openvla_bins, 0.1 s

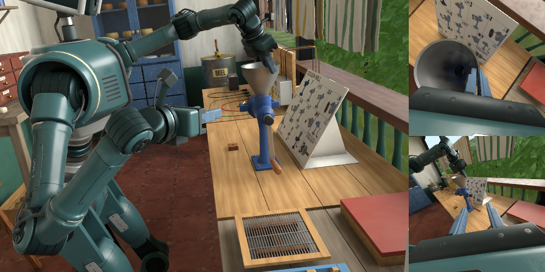R 2 -48 765, 60 -19 78, 80 11 -59, 42. L 211 -212 1167, 49 69 54, 46 32 -83, 5. Base. Camera 560, -11 -94 -33

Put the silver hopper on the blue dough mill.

128 128 128 128 128 128 98 128 130 128 128 128 128 0 128 128 128
